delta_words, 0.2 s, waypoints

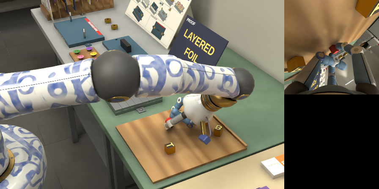R 61 675 888, -55 73 40, -73 -66 19, 31, tips 0 28 103, 18 10 146, -18 11 147. Base. Camera 689, -2 54 84, 100 4 0

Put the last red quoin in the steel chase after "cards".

R right 0 close 6t500500500i494497501m507496500 B500500500
